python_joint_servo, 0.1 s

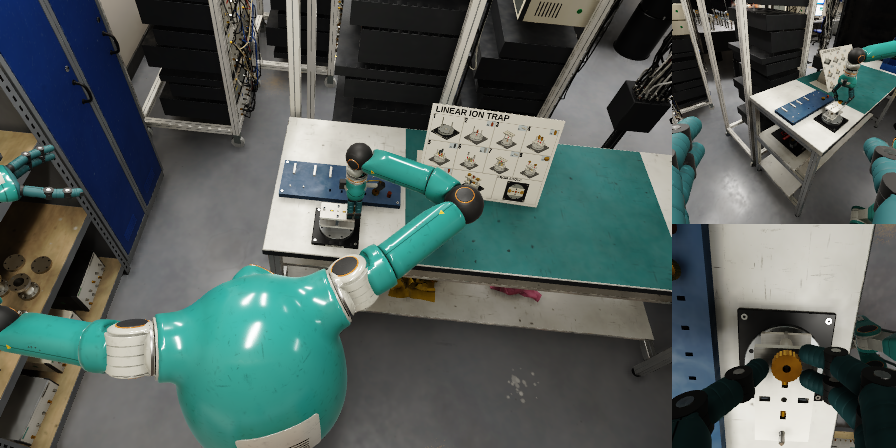R joints 71 99 -60 122 -80 82 59, 361 -373 120, 0 -1 -100, -95 30 -1, 24, tips 0 -21 146, 12 20 146, -12 20 146. L joints 50 71 24 93 -57 93 -113, 419 318 450, 35 -87 -34, -92 -38 2, 126, tips 0 75 145, 12 -74 147, -12 -74 147. Torso joints 476. Base. Camera -393 -2 1272, 51 -22 -83, -32 -95 5
right.servo_j([1.231, 1.729, -1.050, 2.123, -1.404, 1.430, 1.022])
right.gripper.move(0.024)
right.move_thumb(0.000, -0.021, 0.146)
right.move_index(0.012, 0.020, 0.146)
right.move_middle(-0.012, 0.020, 0.146)
left.servo_j([0.868, 1.231, 0.411, 1.630, -0.988, 1.619, -1.970])
left.gripper.move(0.126)
left.move_thumb(0.000, 0.075, 0.145)
left.move_index(0.012, -0.074, 0.147)
left.move_middle(-0.012, -0.074, 0.147)
torso.move(0.476)
base.move(0.000, 0.000, 0.000)

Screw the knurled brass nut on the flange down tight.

right.servo_j([1.285, 1.733, -1.101, 2.128, -1.402, 1.426, 0.552])
right.gripper.move(0.025)
right.move_index(0.012, 0.021, 0.146)
right.move_middle(-0.012, 0.021, 0.146)
left.servo_j([0.871, 1.234, 0.414, 1.630, -0.986, 1.619, -1.968])
torso.move(0.475)
